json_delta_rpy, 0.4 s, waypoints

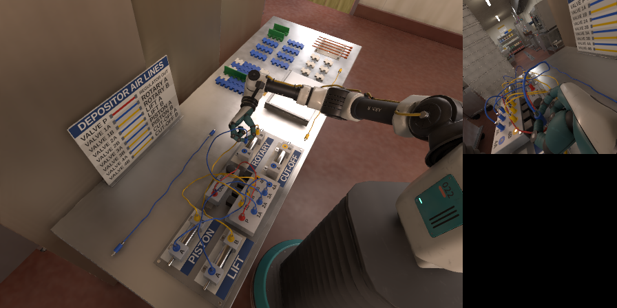R 398 -380 956, -34 85 -41, 93 37 0, 2, tips 18 34 106, 20 58 108, 7 45 62, -10 43 56, -22 42 51. Base. Camera 502 201 1688, -5 -58 -81, -100 0 7

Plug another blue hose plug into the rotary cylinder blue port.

{"arm": {"position": {"x": 0.3, "y": 1.7, "z": -25.0}, "rotation": {"roll": 0.9, "pitch": -0.8, "yaw": -0.2}, "grip": 0.00, "thumb": {"thumb_x": 1.0, "thumb_y": 5.5, "thumb_z": -2.5}, "index": {"index_x": 0.0, "index_y": -6.0, "index_z": -2.5}, "middle": {"middle_x": 0.0, "middle_y": 0.0, "middle_z": -0.1}, "ring": {"ring_x": 0.3, "ring_y": -0.3, "ring_z": 0.1}, "little": {"little_x": 0.7, "little_y": -0.9, "little_z": 0.7}}, "base": {"forward": 0.0, "left": -0.1, "turn_left": 0.0}}
